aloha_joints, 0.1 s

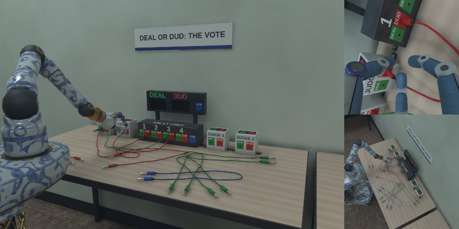R joints -46 57 -41 115 21 -26 -149, 652 14 91, 79 -28 -55, -52 19 -83, 24, tips 0 -20 147, 18 10 147, -17 10 147. Torso joints 505. Base. Camera -569 -875 489, 88 43 -21, 44 -90 -2
[-0.800, 1.001, -0.707, 2.014, 0.361, -0.461, -2.592, 0.17, 0.000, -0.020, 0.147, 0.018, 0.010, 0.147, -0.017, 0.010, 0.147, 0.505, 0.000, 0.000, 0.000]

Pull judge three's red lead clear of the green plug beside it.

[-1.054, 1.113, -0.897, 1.851, 0.568, -0.042, -2.523, 0.17, 0.000, -0.020, 0.147, 0.018, 0.011, 0.147, -0.017, 0.010, 0.147, 0.505, 0.000, 0.000, 0.001]
